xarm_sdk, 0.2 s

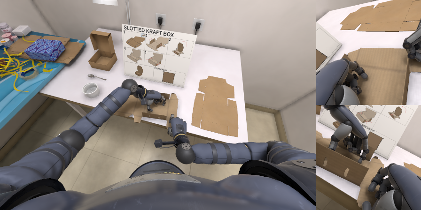R 366 -88 725, 37 18 -91, 92 -23 33, 10, tips 18 29 106, 18 65 108, 7 44 74, -10 40 66, -22 39 59. L 480 -30 727, -21 -11 -97, -44 90 0, 41, tips 14 -11 119, 15 -90 122, 7 -43 74, -10 -41 66, -21 -39 60. Base. Head -5 58. Camera 116 -5 1345, 53 -4 -85, -8 -100 0
right.set_servo_cartesian([366.5, -88.1, 725.0, 160.2, -14.3, 81.2])
right.set_gripper_position(91)
right.move_thumb(17.9, 29.2, 106.3)
right.move_index(17.8, 65.2, 107.9)
right.move_middle(6.6, 43.8, 73.9)
right.move_ring(-9.9, 40.5, 65.7)
right.move_little(-21.7, 39.3, 59.5)
left.set_servo_cartesian([480.2, -29.6, 727.4, -179.8, -13.6, -153.8])
left.set_gripper_position(364)
left.move_thumb(13.9, -10.6, 119.2)
left.move_index(15.2, -89.9, 121.9)
left.move_middle(6.5, -43.5, 73.9)
left.move_ring(-9.5, -40.6, 66.3)
left.move_little(-21.0, -38.9, 59.5)
base.move(0.0, 0.0, 0.0)
head.move(-4.6, 58.3)

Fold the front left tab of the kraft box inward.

right.set_servo_cartesian([356.7, -83.7, 708.2, 157.3, -13.6, 82.1])
right.move_thumb(17.9, 29.4, 106.6)
right.move_index(17.8, 64.6, 107.8)
right.move_middle(6.6, 43.8, 73.6)
right.move_ring(-10.0, 40.5, 65.3)
right.move_little(-21.3, 39.4, 59.1)
left.set_servo_cartesian([478.9, -27.4, 716.5, -180.6, -13.9, -153.6])
left.set_gripper_position(394)
left.move_thumb(10.2, -8.7, 120.4)
left.move_index(14.2, -92.4, 123.0)
left.move_middle(6.5, -43.5, 74.0)
left.move_ring(-9.6, -40.7, 66.3)
left.move_little(-20.8, -38.9, 59.5)
head.move(-4.5, 58.3)
